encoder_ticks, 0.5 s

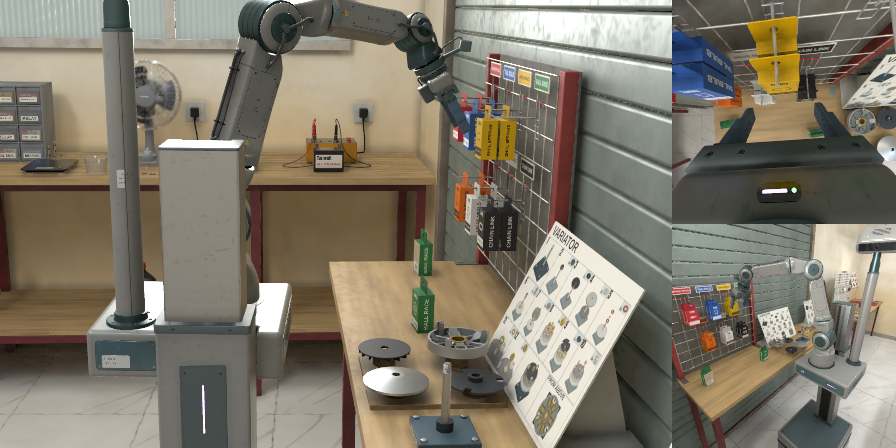R joints 83 10 30 90 -24 57 40, 312 -486 427, 4 -50 -86, -100 -8 -1, 86. Torso joints 537. Base. Camera -1588 -234 674, 97 1 -24, 1 -100 1
2988,2161,2385,3074,1779,2692,2503,86,537,0,0,2048

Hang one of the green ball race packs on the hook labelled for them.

3038,2085,2349,3301,1850,2524,2424,86,537,0,0,2048
